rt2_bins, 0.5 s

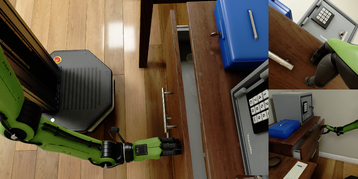R 495 -379 693, 81 4 -59, 59 3 81, 40, tips 15 18 124, 21 74 125, 5 72 124, -12 76 122. Camera 371 -454 1503, 0 33 -95, 100 -4 -1

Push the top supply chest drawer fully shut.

0 176 130 127 128 124 112 131 128 128 128 128 130 128 128 130 129 128 128 128
